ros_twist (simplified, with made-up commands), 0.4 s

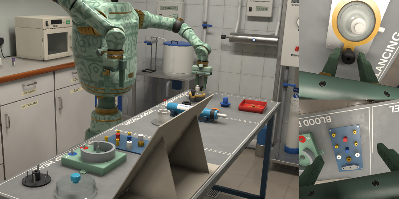R 308 -479 225, 0 0 -100, 0 100 0, 110. L 436 350 74, -1 0 -100, -100 5 1, 36. Base. Camera 1057 -1883 601, -38 89 -26, 92 40 3

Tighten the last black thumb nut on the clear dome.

right_twist: {linear: {x: 0.000, y: 0.000, z: 0.000}, angular: {x: 0.00, y: 0.00, z: 0.00}}
right_gripper: {position: 0.110}
left_twist: {linear: {x: 0.001, y: 0.001, z: 0.000}, angular: {x: 0.02, y: -0.01, z: 2.10}}
left_gripper: {position: 0.036}
cmd_vel: {linear: {x: 0.000, y: 0.000}, angular: {z: 0.000}}
